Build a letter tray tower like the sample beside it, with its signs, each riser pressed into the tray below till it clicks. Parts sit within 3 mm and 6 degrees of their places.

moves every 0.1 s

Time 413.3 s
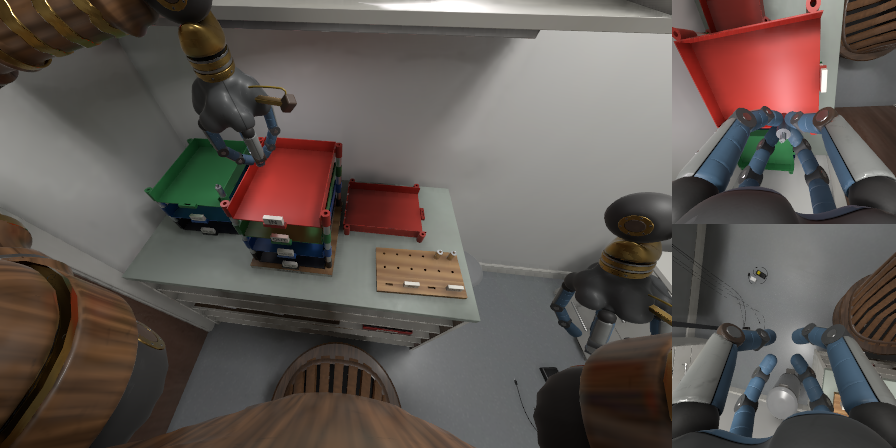C554 R640632271519585452438549561038t500471679i529500679m500529679r471500679e669534222 L456579354501598517552514416013t500515678i516500678m500483678r483500678e356534311 E505554

B500498457
B500498473
R498499499500500499500
hold
hold
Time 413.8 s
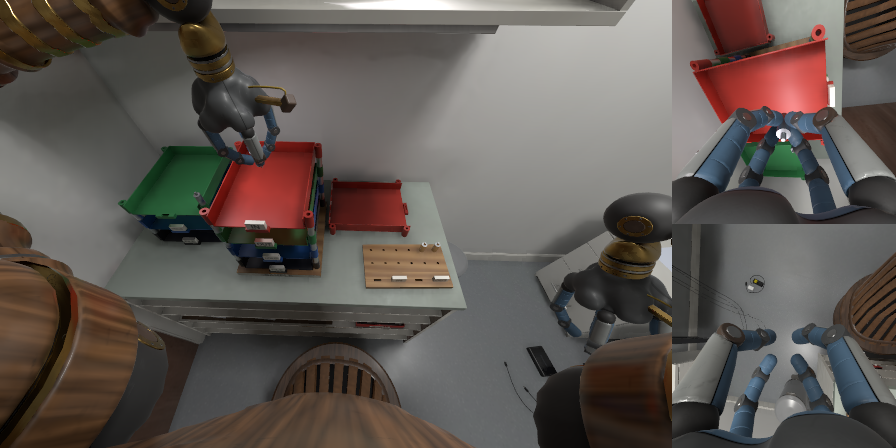C554 R640632271520585452438549561038t500471679i529500679m500529679r471500679e669534218 L456579354501598517552514416013t500515678i516500678m500483678r483500678e358534314 E505554

hold
R500499499
Lt501479486r530502479
hold
hold
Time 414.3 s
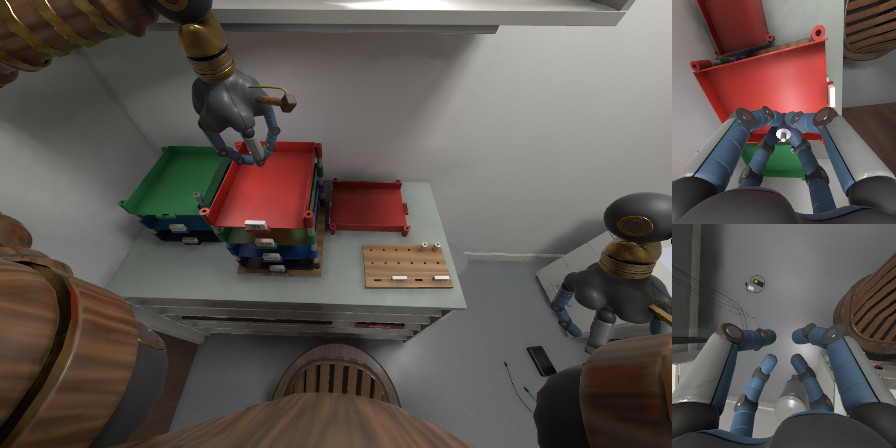C554 R640632271520585452438549561038t500471679i529500679m500529679r471500679e669534218 L456579354502598517552514416013t500515678i516500678m500483678r483500678e358534314 E505554

L488498502
L476497506501501499500e484508483
L464498510502501497500e476501466
L456500513503501497500e473504460
L452504515505501498500
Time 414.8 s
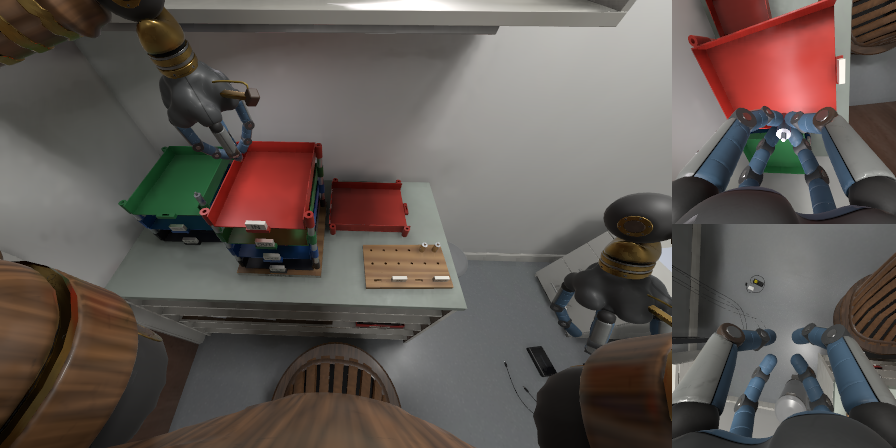C554 R640632271520585452438549561038t500471679i529500679m500529679r471500679e670534218 L440579360505598521551515415013t500515678i516500678m500483678r483500678e349536301 E505554

L453510517506501498500
L456516518506500498500t501478486
L458521519506499499500
L461524519506499499500
L464526520506499499500t501478486
